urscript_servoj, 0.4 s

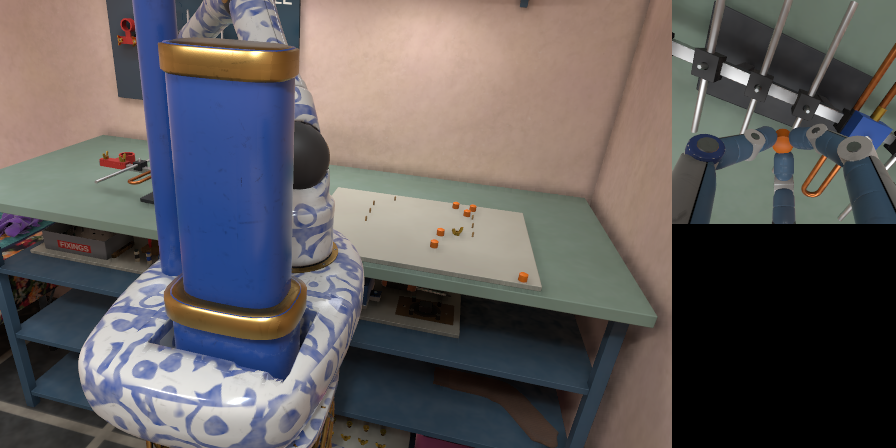R joints -38 41 13 77 -9 65 -28, 441 392 142, -1 -1 -100, 18 98 -1, 13, tips 0 -16 145, 12 7 145, -12 7 145. Torso joints 533. Base. Camera -657 -236 500, 89 20 -41, 24 -97 6
servoj([-0.6579, 0.7109, 0.2280, 1.3367, -0.1634, 1.1288, -0.4823])
rq_move(232)
set_thumb([0.000, -0.016, 0.145])
set_index([0.012, 0.007, 0.145])
set_middle([-0.012, 0.007, 0.145])
set_torso([0.533])
set_base([0.000, 0.000, 0.0000])

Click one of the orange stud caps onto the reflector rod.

servoj([-0.7069, 0.7445, 0.2328, 1.2763, -0.1664, 1.1505, -0.4383])
rq_move(255)
set_thumb([0.000, -0.009, 0.142])
set_index([0.002, 0.002, 0.140])
set_middle([-0.003, 0.002, 0.140])
set_base([0.000, 0.000, 0.0001])
